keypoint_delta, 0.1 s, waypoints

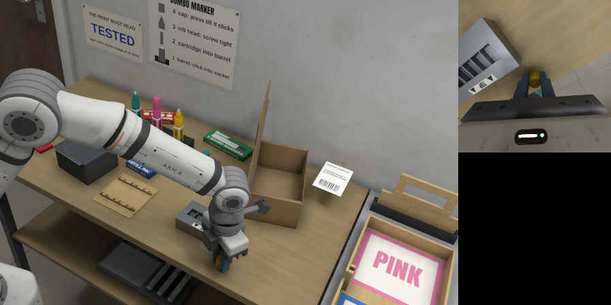R 53 798 604, 0 100 0, 53 0 -85, 21. Base. Camera 819, 6 63 78, 100 -9 0

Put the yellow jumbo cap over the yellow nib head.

R500477500512500482489500518 B500500500
